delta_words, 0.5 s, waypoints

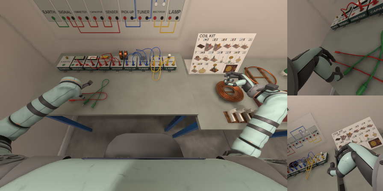R 410 381 324, -85 34 40, 42 0 91, 11, tips 15 23 91, 14 56 91, 5 36 62. L -382 504 287, 0 100 0, 87 0 -50, 11, tips 15 -23 90, 14 -57 91, 5 -37 62. Base. Head 0 55. Camera 577, 0 86 50, 100 0 0

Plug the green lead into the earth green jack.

R right 0 open 1t500500500i500500501m500500499 L left 2 down 77 near 4 ccw 10 open 1t500500500i499499500m500500499 B500500500 E500499
